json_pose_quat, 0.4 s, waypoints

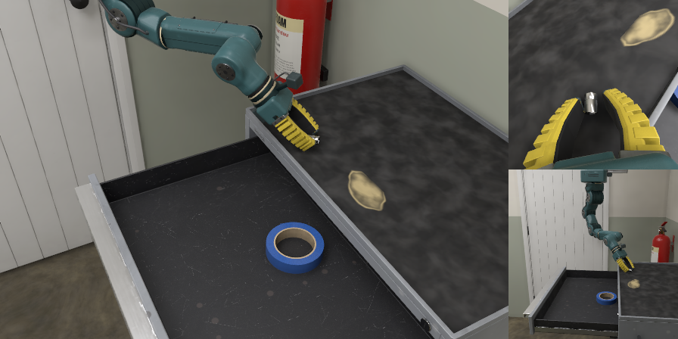R 250 -380 121, 55 -46 -69, -64 -77 0, 30. Base. Camera -286 -1164 812, 35 69 -64, 89 -45 0
{"arm": {"position": [0.250, -0.380, 0.121], "rotation": [0.133, 0.866, -0.313, 0.368], "gripper": 0.030}, "base": [0.000, 0.000, 0.000]}

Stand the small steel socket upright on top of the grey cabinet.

{"arm": {"position": [0.254, -0.378, 0.119], "rotation": [0.145, 0.855, -0.341, 0.363], "gripper": 0.007}}
